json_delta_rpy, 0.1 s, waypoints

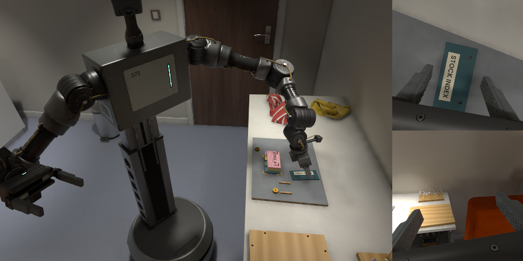R 433 -450 1304, 87 49 -7, 49 -83 27, 110. L 591 424 904, 25 28 -93, 74 -67 0, 73. Base. Camera 974 -445 1778, -64 48 -60, 64 77 -7

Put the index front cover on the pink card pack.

{"right": {"position": {"x": 0.2, "y": 0.0, "z": -0.1}}, "left": {"position": {"x": -0.1, "y": -0.1, "z": -21.2}, "rotation": {"roll": 0.1, "pitch": 0.0, "yaw": -0.2}}, "base": {"forward": 0.2, "left": 0.0, "turn_left": 0.0}}
